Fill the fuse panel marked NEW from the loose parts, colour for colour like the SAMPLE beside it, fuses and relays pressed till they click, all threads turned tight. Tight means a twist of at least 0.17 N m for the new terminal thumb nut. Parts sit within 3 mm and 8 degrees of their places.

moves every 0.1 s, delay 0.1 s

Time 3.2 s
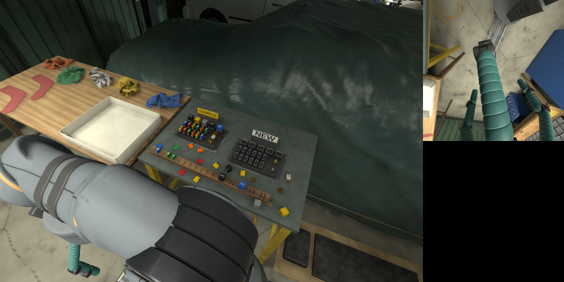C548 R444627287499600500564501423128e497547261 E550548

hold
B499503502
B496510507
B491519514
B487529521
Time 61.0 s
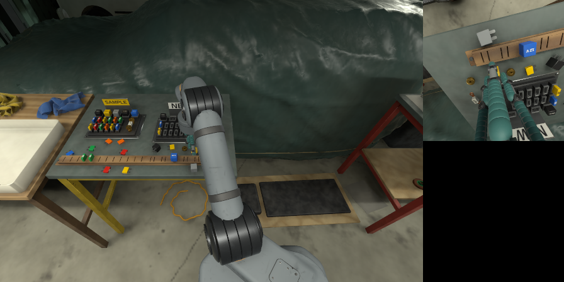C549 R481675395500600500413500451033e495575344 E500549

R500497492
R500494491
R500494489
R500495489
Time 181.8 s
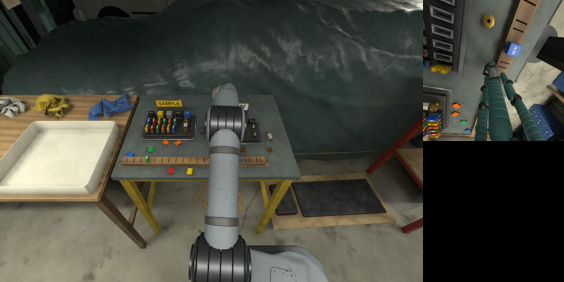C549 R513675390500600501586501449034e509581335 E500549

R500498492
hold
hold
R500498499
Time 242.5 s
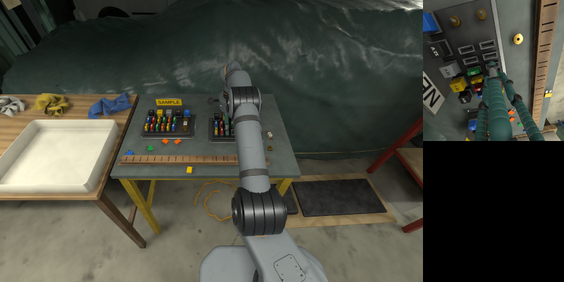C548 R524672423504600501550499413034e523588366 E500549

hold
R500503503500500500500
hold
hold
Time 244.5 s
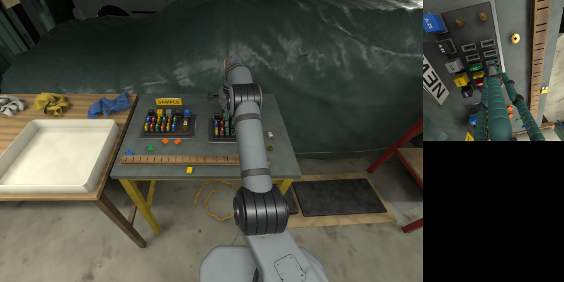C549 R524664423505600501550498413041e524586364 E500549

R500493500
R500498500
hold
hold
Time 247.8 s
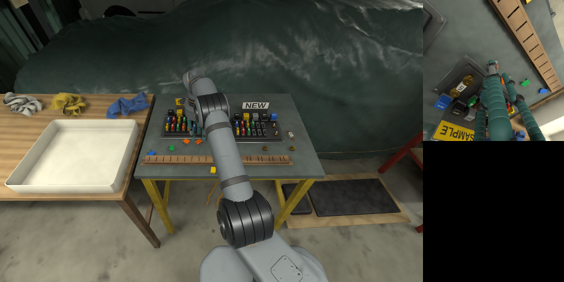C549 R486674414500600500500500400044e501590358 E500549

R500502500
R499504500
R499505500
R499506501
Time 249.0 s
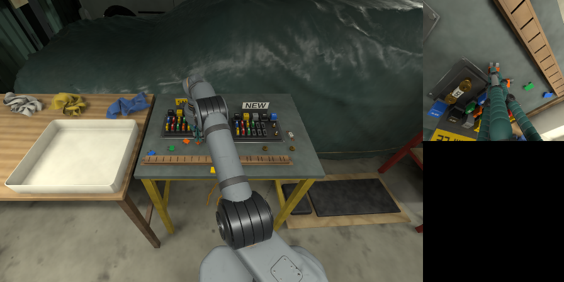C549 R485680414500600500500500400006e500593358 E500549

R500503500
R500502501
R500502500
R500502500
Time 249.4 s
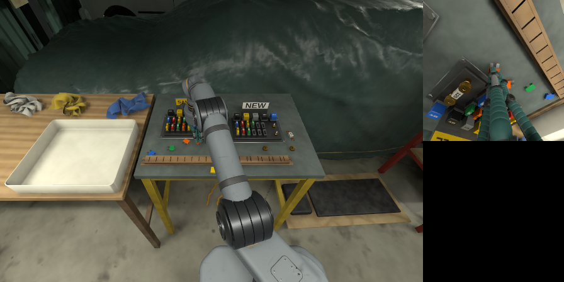C549 R486681414501600500499500400006e500594359 E500549

R500503499
R500504500
R500500500
hold
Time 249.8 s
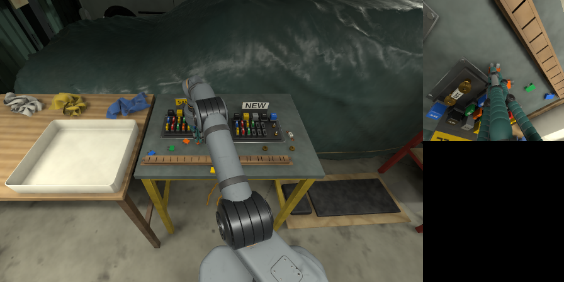C549 R485681415500600501500501400006e500594359 E500549

hold
hold
hold
hold
R500502500
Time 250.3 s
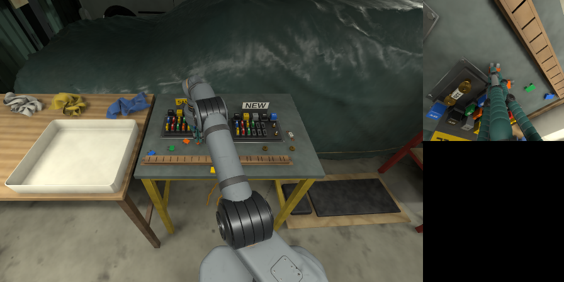C549 R485681414500600500500500400006e500594359 E500549

R499503500
R498503498
R497503495
R494503490
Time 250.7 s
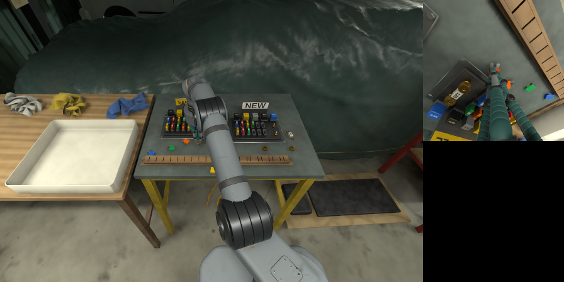C549 R485681414500600501500501400006e499594359 E500549

R492503486
R492503485
R492503486
R492503486
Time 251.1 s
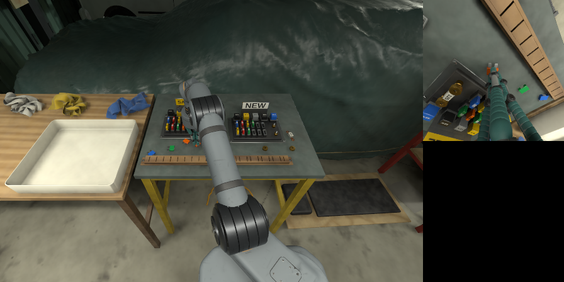C549 R482681410500600501500501400006e497590355 E500549

R492503485
R492503485
R492503486
R494503488
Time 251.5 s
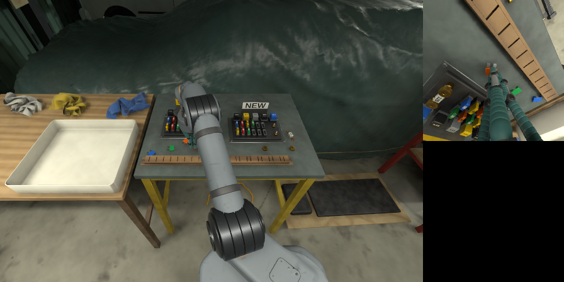C549 R479681404500600501500501400006e494586351 E500549

R496503491
R497503495
hold
hold
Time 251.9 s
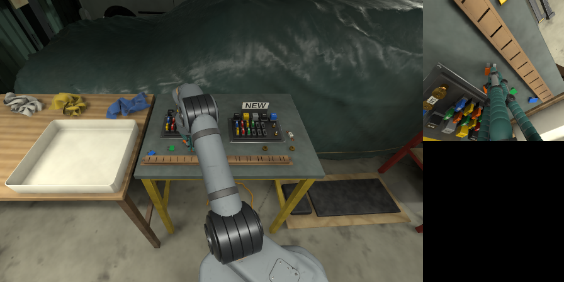C549 R478681402501600501499501400006e492584349 E500549

R499495499
R499488499
R501485501
R501488500
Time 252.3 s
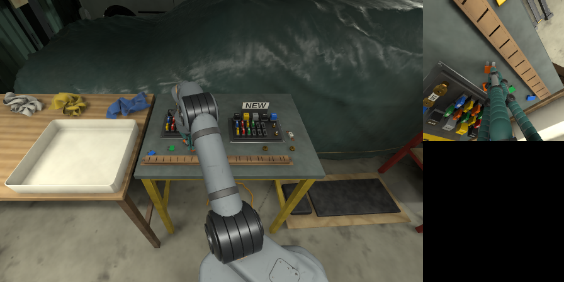C549 R478678401501600500500500400006e493583348 E500549

R500493500
hold
hold
hold
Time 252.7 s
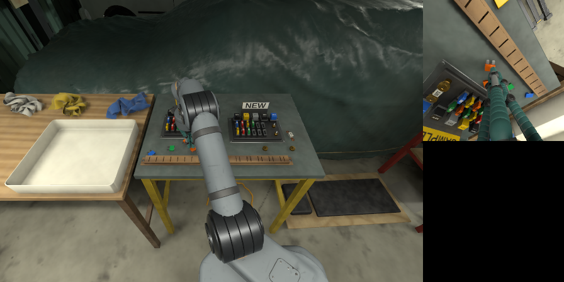C549 R478676401500600500500500400006e493581348 E500549

B500501500
B500508500
B500520500
B500535500
B500548500
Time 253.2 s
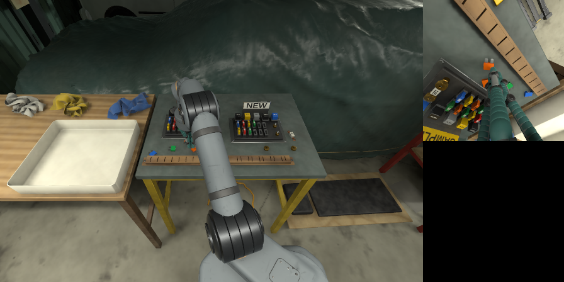C549 R477675401500600500499500400006e492581348 E500549

B499556500
B499560500
B500560499
B500556499
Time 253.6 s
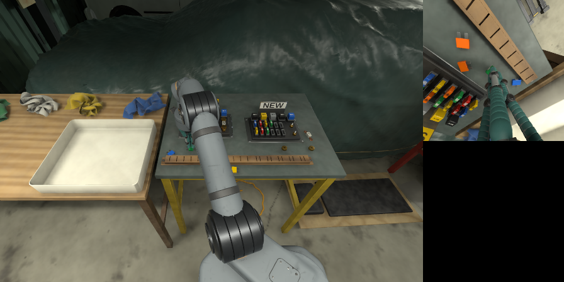C549 R478676401500600500500500400006e493581348 E500549

B500548500
R502500500 B500537500
B500523500
hold
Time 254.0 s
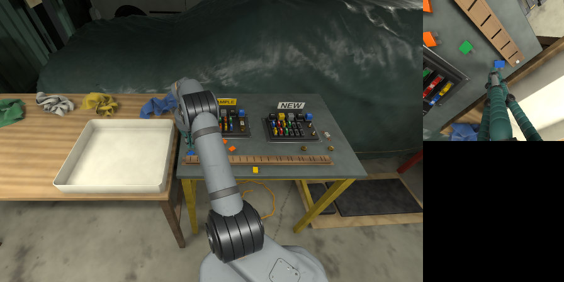C549 R478676401501600500500500400006e494581348 E500549

hold
hold
hold
hold
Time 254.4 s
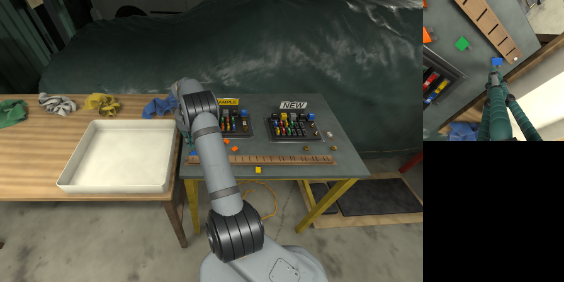C549 R478676401500600500499500400006e492581348 E500549

hold
hold
R501498500500500500538
R500492500
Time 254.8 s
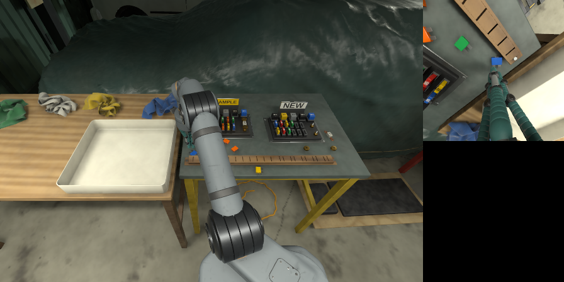C549 R478676401500600500500500400006e493581348 E500549

R502485500
R513486501498502498500
R527492502495505495500
R542498504492509493500
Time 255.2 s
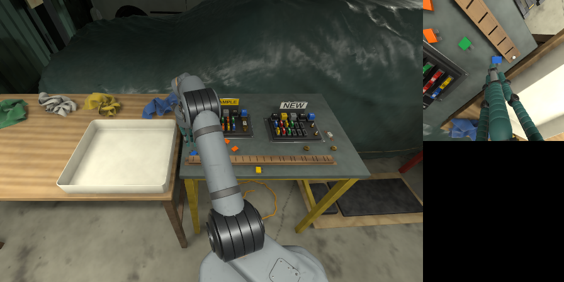C549 R480671401502600499499500400027e494579348 E500549

R553500504491511491500
R561500504490511489500
R562501504490511489500
R560504503491511489500
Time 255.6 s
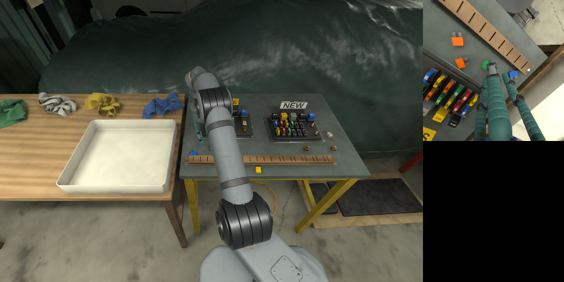C549 R501670402513598486483488402044e504585357 E500549

R555507501492510489500
R540509499494507491500
R525509499497504495500
R511505499499501497500
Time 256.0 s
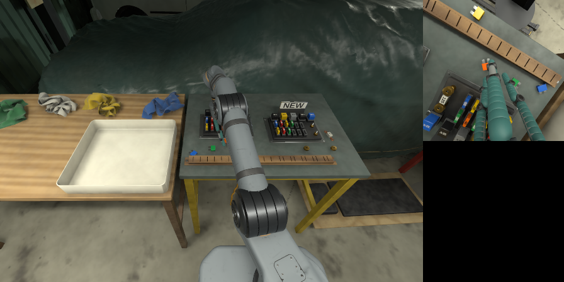C549 R524673403524593472467481408044e515596366 E500549

hold
hold
R500500500500500500500
hold
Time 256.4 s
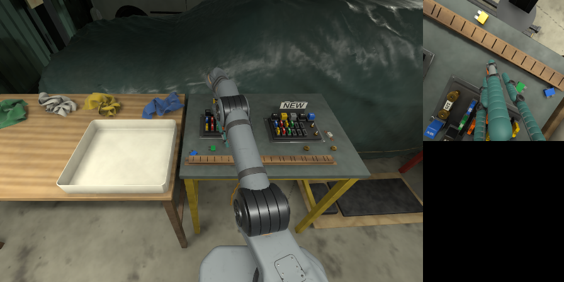C549 R527674403526592471466480408044e517598367 E500549

hold
R502503500500501500500
R504507500500502500500
R507512500500502500500
R507514498
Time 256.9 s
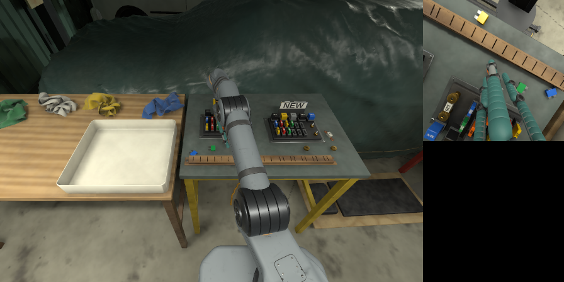C549 R528675403526592470464480409044e517598367 E500549

R505512497500501500500
R502507498
R501505499
R500504500
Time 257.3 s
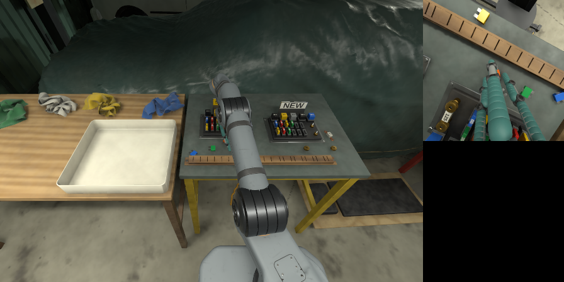C549 R530680402525592470463480409044e518599367 E500549

hold
R500501500
hold
R500501500500500500490
hold
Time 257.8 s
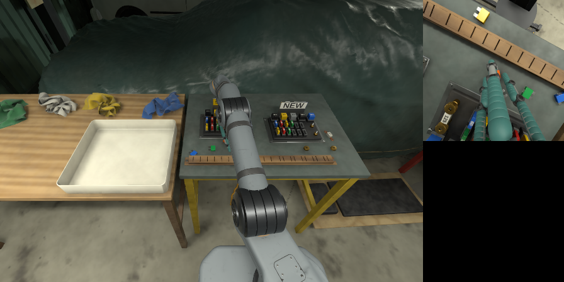C549 R530681402525592470463481409044e518599367 E500549

hold
R500501500500500500494
R500500500500500500497
hold
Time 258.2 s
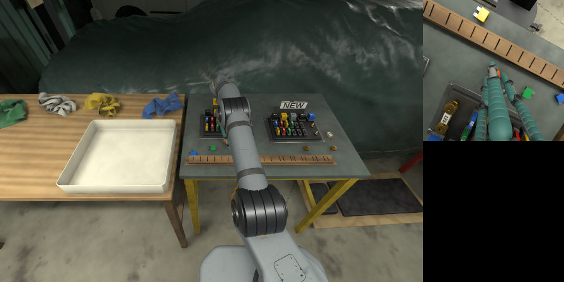C549 R530681402525592470463481409035e518599367 E500549

R500500500
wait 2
R501491499501501501500
R502482499503503501500
R506479497507510501500
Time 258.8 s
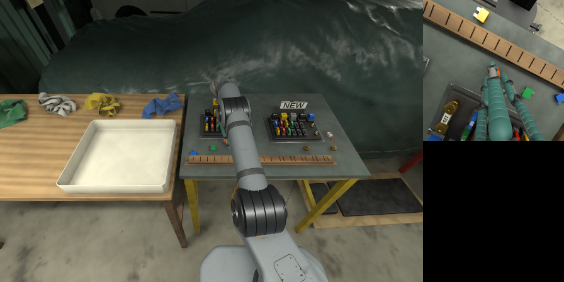C549 R530680401525592470462481409035e518598366 E500549

R510483494512518502500e504465477
R514490491515525504500
R516496489517529505500
R518501490516530507500
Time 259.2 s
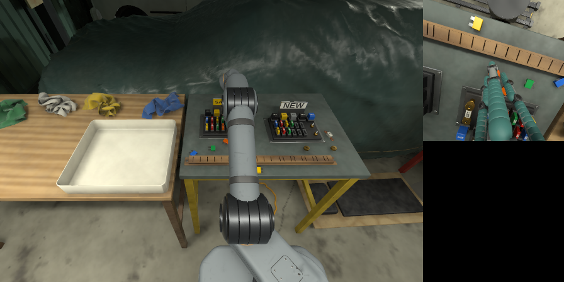C549 R534673399515597481442493419035e520584357 E500549

R516504491514528507500
R512505494509520505500
R507505497505511503500
R503503499502505502500
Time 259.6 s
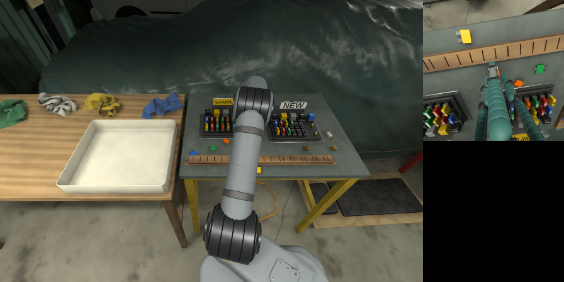C549 R540674396501600498415500447035e526576345 E500549

hold
R501500500
hold
hold
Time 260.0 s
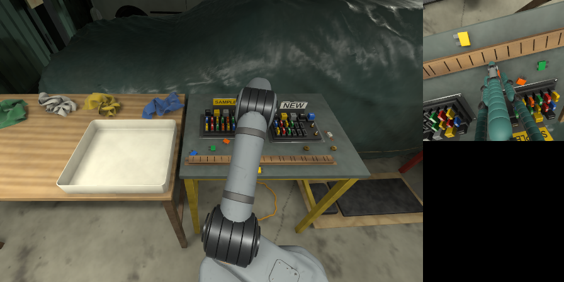C549 R541675395499600500413500451035e527576344 E500549

hold
R499503498
R499505495500499499500
R499504494
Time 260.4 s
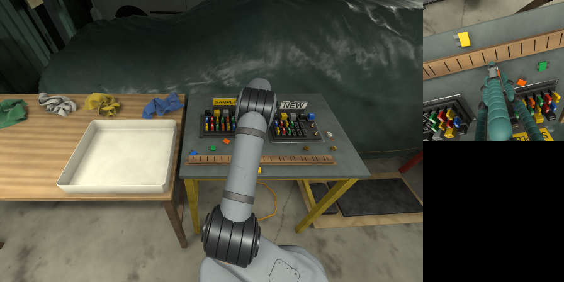C549 R541676395500600500413500450035e527576344 E500549

R500500493
R500496493
R500493492
R500494489
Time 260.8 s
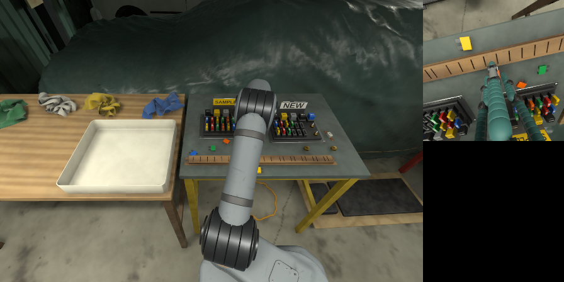C549 R541676392500600500413501450035e526575342 E500549

R500495487
R500497486
R500499488
R500500492
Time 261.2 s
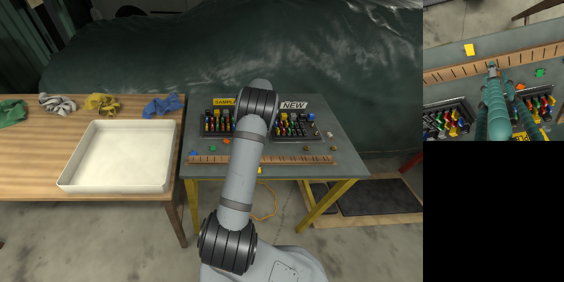C549 R541673387501600501414501450035e525572338 E500549

hold
hold
R500500499500500500490
R500500499500500500490
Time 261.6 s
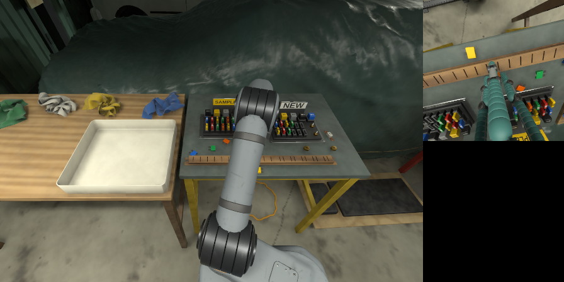C549 R541674386500600500414501450035e525571337 E500549

R500499499500500500490
hold
hold
R500500500499500500500
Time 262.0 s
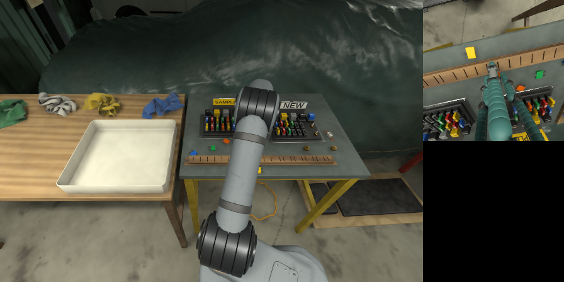C549 R541674386500600501413501450034e525571336 E500549

R500498500
R500492500
R500486500
R500485499
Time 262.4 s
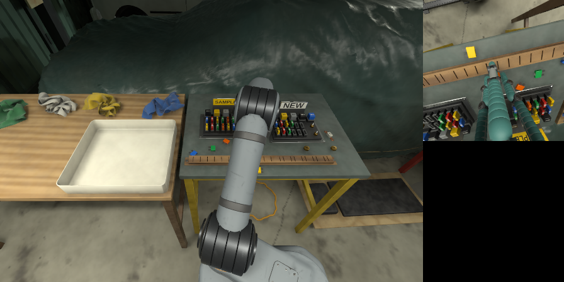C549 R541671386500600499413500450034e525570336 E500549

R500488499
R500494500
hold
hold
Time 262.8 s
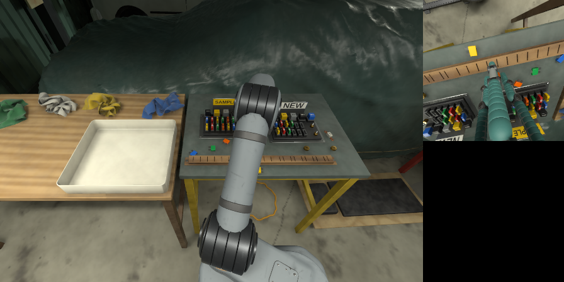C549 R541667386500600500413500450034e525568335 E500549

B500496500
B500486500
B500472500
R503499500 B500458500
